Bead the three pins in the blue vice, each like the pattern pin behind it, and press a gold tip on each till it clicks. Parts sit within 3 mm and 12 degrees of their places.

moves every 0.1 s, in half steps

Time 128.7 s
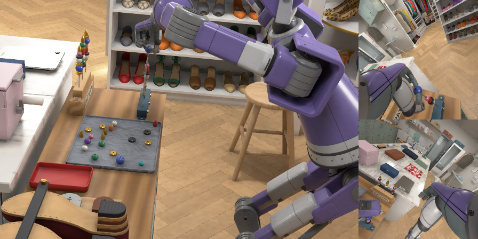C528 R493624737500600500400500507096t515488623i521606624m504606625r487607622e563628761 L493687705498600502568503427009t518470607i518437608m506455565r490458558e518631611

L500508500
L500508500
L500508500
L500508500
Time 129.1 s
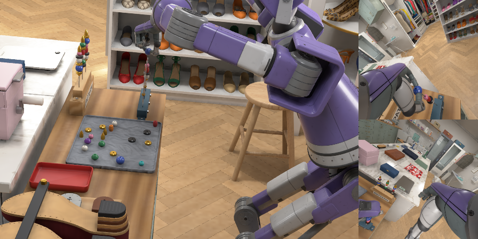C528 R493624737500600500400500507096t515488623i521606624m504606625r487607622e563628761 L492688705498600502568503427009t518470607i518437608m506455565r490458558e518632611

L500510500
L500510500
L500510500
L500510500
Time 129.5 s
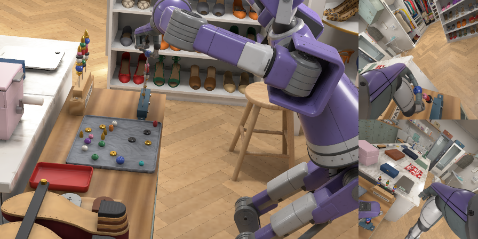C528 R493624737500600500400500507096t515488623i521606624m504606625r487607622e563628761 L492690705498600502568503427009t518470607i518437608m506455565r490458558e517633611

L500508500
hold
hold
hold
